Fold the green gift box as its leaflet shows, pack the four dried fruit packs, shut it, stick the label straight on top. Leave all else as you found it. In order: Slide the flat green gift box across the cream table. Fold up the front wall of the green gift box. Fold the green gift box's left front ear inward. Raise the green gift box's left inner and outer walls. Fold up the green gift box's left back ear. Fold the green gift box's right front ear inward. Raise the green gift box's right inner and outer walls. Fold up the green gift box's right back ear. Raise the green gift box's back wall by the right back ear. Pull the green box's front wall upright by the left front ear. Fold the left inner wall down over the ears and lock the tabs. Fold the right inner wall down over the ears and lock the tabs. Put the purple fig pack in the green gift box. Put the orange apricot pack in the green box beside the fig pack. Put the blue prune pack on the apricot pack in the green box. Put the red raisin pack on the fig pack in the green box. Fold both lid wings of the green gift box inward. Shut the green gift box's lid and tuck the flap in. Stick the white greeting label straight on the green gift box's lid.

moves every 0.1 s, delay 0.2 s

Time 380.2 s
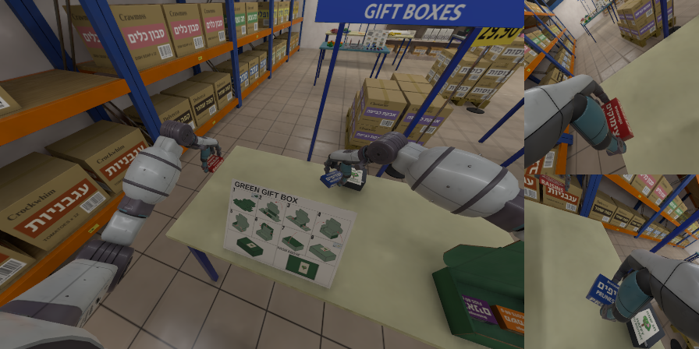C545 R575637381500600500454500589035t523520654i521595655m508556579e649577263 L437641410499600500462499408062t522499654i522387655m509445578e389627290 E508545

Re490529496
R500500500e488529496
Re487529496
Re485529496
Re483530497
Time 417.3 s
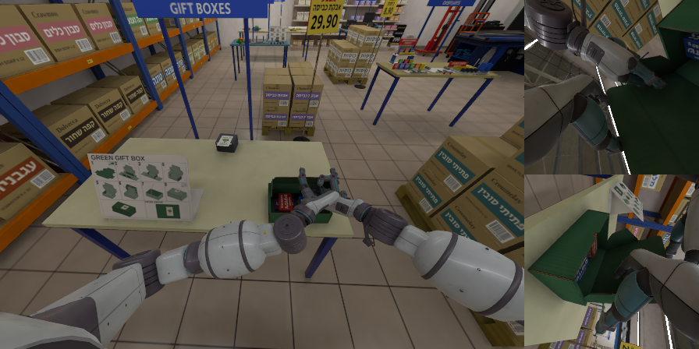C545 R566643366513540591402492517072t521494654i521617655m509554593e653596226 L547609358503483598400500503055t521493653i521390655m508446591e410639287 E508545

Rt500503500 Lt500503500i500498500m500500496
Lt500507500i500494500m500500496
Lt500507500i500495500m500500496
Li500495500m500499498
Lt500504500m500499500
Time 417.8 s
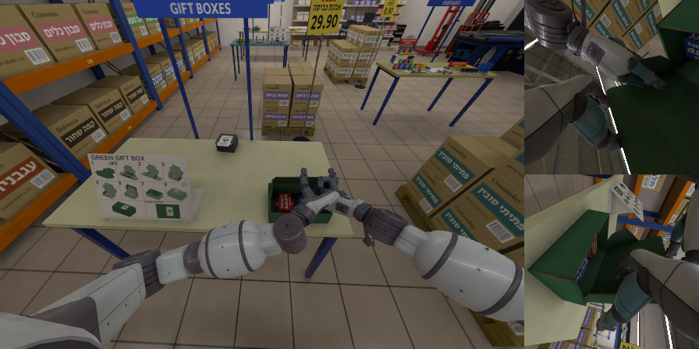C545 R566643366513540591402492517068t521498654i521618655m509554593e653596226 L547609358503483598400500503049t522490654i521394655m508446585e410639287 E508545

Li500497500m500500503
R500499500 Li501497499m500500504
Lt500502499i500497499m500500504
R499497495 Lt500501500i500498500
R497492481 Li500499500
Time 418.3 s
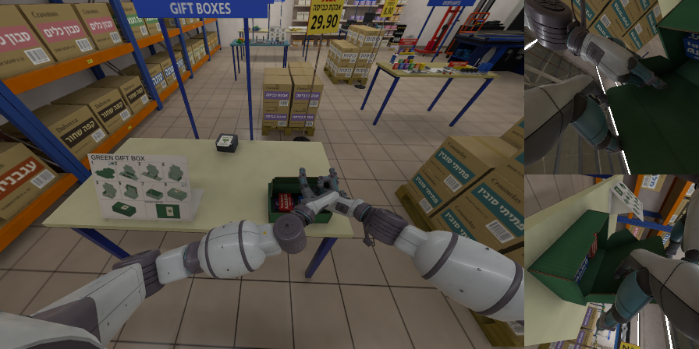C545 R566643366513540591402492517067t521498654i521618655m509554593e653596226 L547609358503483598400500503056t521495654i521390655m508446587e410639287 E508545

R498486468498500500500 Lm500500501
R504483462495499500500 Lm500500501
R511485468493498500500 Lt500501500i500498500
R515491483492498501500 Lm500500501
R516496495491498501500e513463504 L501501501t500502500i500498500m500500504
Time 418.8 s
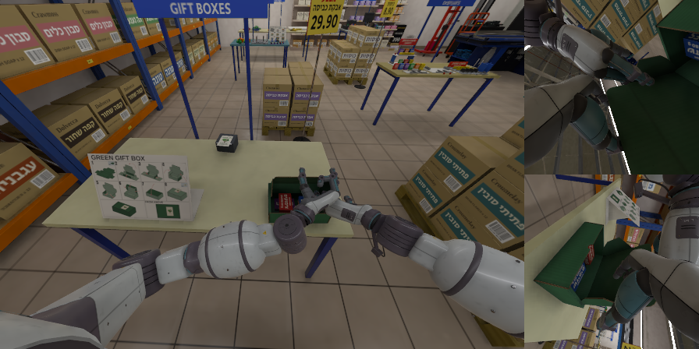C545 R566637354513544589402493517067t521498654i521618655m509554593e657590219 L547609358503483598400500503058t521496654i521389655m508446589e410639287 E508545

R517498501491498501500e510466508 Li501498500
R517498501491498501500e509465508
R516498501492498501500e507467509
R516499501492498501500e506470508 Lt501500499
R514500501493498501500 Li501499499
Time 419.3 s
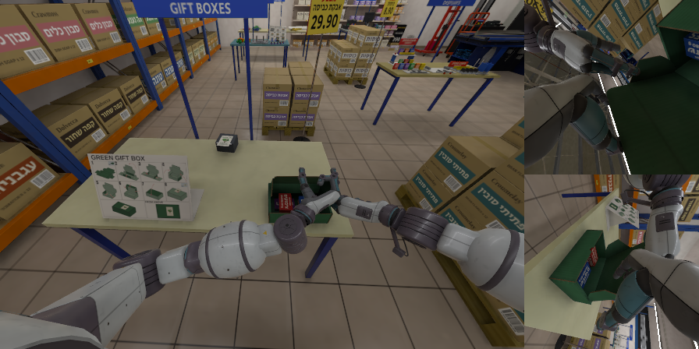C545 R574636351509556582401494515067t521498654i521618655m509554593e663571219 L547609358503483598400500503060t521497654i521387655m508446593e410639287 E508545

R514498502493499500500
R514499501493499500500
R515499501492499501500
R517499502491498501500e502488501 Lt500501501i500498500
R519499503490498501500e500497501
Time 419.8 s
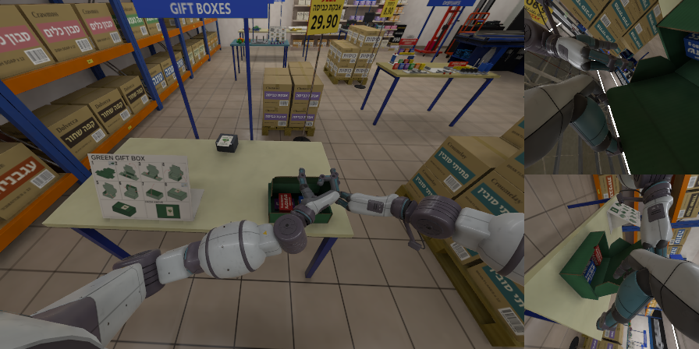C545 R581636351506565576401495513067t521498654i521618655m509554593e666558223 L547609358503483598400500503060t521497653i522388654m508446593e410639287 E508545

R519499502490498501500 Li500498500
R520498505488498501500
R521496512485497501500
R518495522482496501500
R512494532481497500500 L500501501i501499500
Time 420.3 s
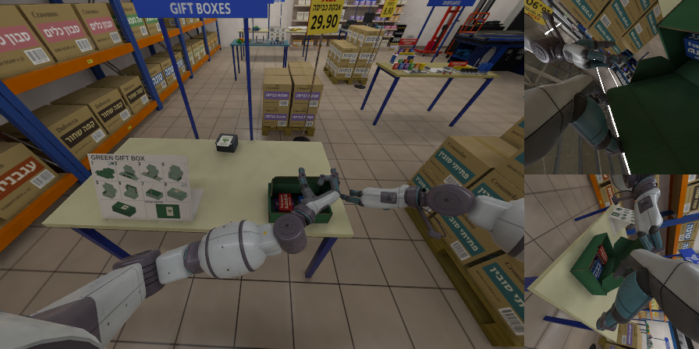C545 R591635352503578563401495510067t521498654i521618655m509554593e666555223 L547609358503483598400500503061t521498654i521386654m508446593e410639287 E508545

R504493541480497499500
R499492546480498498500
R496493547480498498500e476503571
R496494548481498498500e471500572
R491496547481498499500e465500572 Li501500501
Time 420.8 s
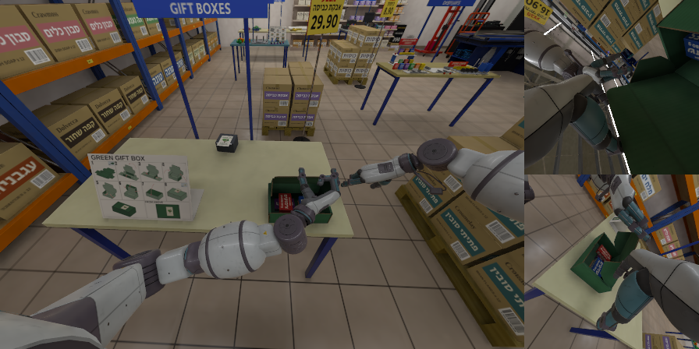C545 R594632368499594535400498505068t521498654i521618655m509554593e661559246 L547609358503483598400500503062t521498654i521386654m508446593e410639287 E508545

R480501545483498499500
R467509539486499498500 Lt501499499
R457517530491500498500 Li500501500
R452520523494500498500e466508539
R451521519496500499500e467508534 Li501502500
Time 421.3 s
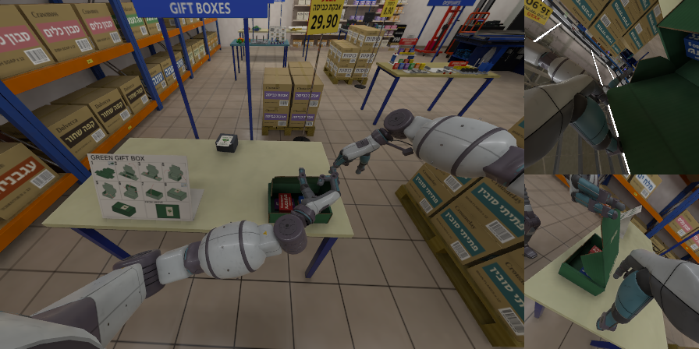C545 R585633388499600507400499501068t521498654i521618655m509554593e643560280 L547609358503483598400500503061t521497653i521385655m508446593e410639287 E508545

R450520519497500500500e466509532
R450522519497500500500e464512530
R450523519496500500500e461513530
R451521518496501500500e459512529 Lt500501501
R454522515497501500500e461513525
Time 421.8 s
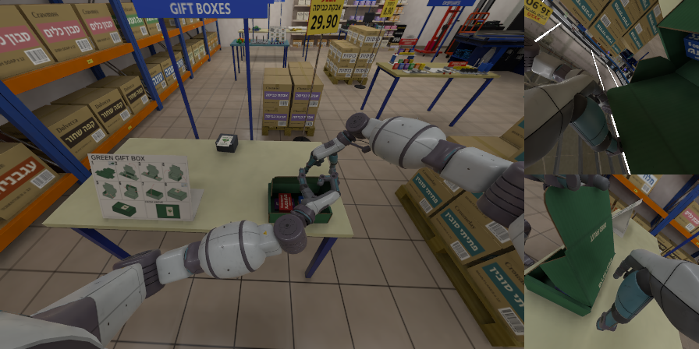C545 R560644397500600499400500501068t521498654i521618655m509554593e625565298 L547609358503483598400500503060t521497653i521387655m508446593e410639287 E508545

R460525510498500499500e466513519
R470528502498500499500
R483527494499500500500
R493524489
R499525485
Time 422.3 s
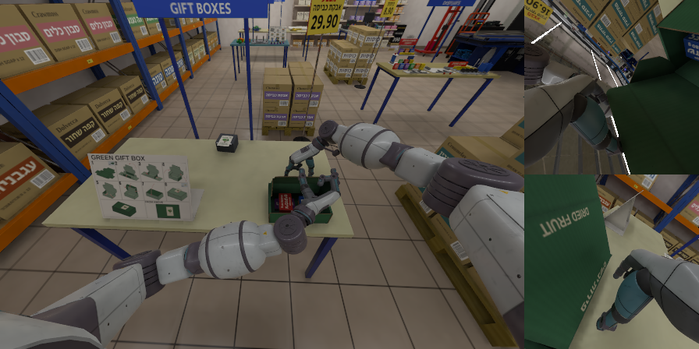C545 R541656402501600493400501501068t521498654i521618655m509554593e607572310 L547609358503483598400500503061t521498654i521387655m508446593e410639287 E508545

R500520487
R501512492
Lt501499499
hold
hold
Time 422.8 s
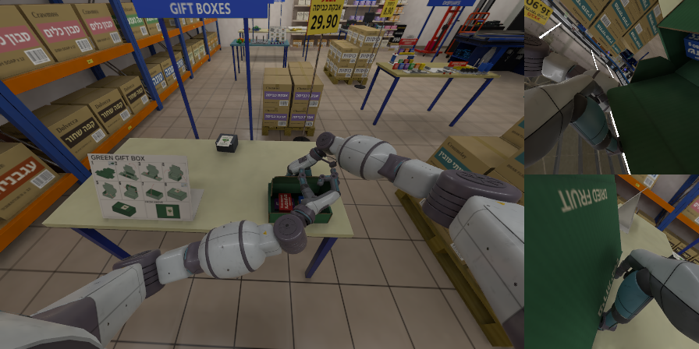C545 R540665397500600493400500501068t521498654i521618655m509554593e609578307 L547609358503483598400500503061t521498654i521387655m508446593e410639287 E508545

L495506495500499501500t501500500i500501500
L491512490501498501500
L491518487503498500500e492509481
Rt500499500 L494521487506499500500t501501500
Rt500505501i501493501m500500498 L496524490509499500500i502502500
